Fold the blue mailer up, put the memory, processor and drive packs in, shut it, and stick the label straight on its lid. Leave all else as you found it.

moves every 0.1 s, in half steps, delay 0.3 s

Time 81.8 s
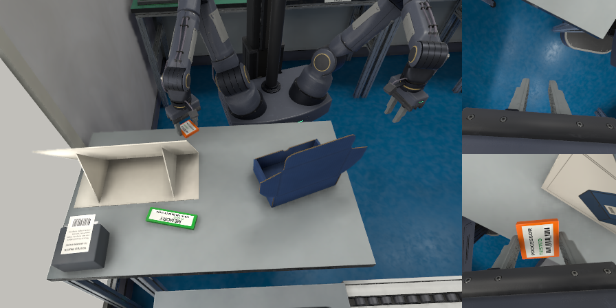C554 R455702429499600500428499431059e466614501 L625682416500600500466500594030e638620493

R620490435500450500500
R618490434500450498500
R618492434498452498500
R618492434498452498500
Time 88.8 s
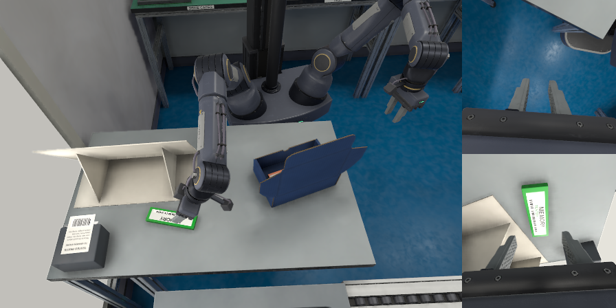C554 R454704347451586510480500402071e483634417 L625682416500600500466500594030e638620493

R500530502
hold
R500500502
R500498502500500500472
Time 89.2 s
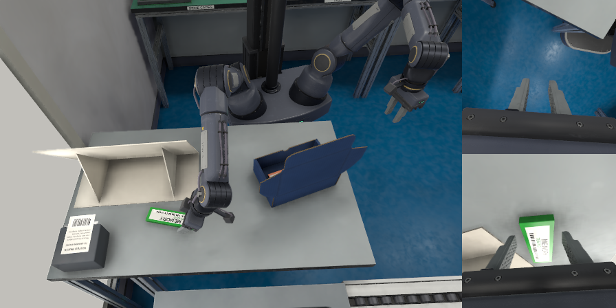C554 R455721347451586510480500402071e483638413 L624682416500600500466500594030e638620493

hold
hold
hold
hold
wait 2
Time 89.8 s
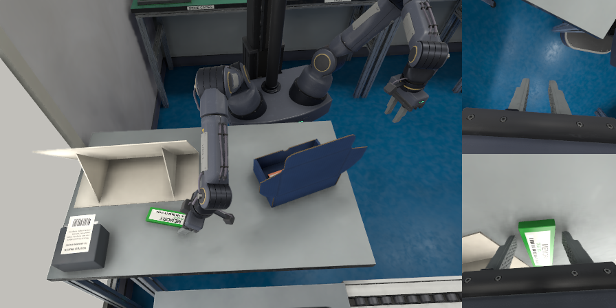C554 R455721347451586510480500402068e483638413 L625682416500600500466500594030e638620493

hold
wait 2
R500462500500496500500
R502424502500492500500
R511392507498488500500
